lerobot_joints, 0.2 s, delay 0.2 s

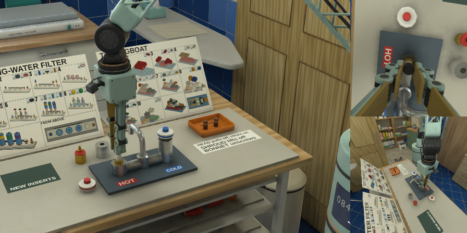R joints 35 40 103 0 37 -35, 659 -445 127, 0 0 -100, -1 -100 0, 22. Torso joints 151. Camera 1171 810 886, -44 -78 -44, -87 49 1
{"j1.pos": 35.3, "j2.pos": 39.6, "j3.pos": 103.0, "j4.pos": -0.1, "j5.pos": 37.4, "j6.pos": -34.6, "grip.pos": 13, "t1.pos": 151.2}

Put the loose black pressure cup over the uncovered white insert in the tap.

{"j1.pos": 35.3, "j2.pos": 39.9, "j3.pos": 103.4, "j4.pos": -0.1, "j5.pos": 36.7, "j6.pos": -34.6, "grip.pos": 0, "t1.pos": 151.1}
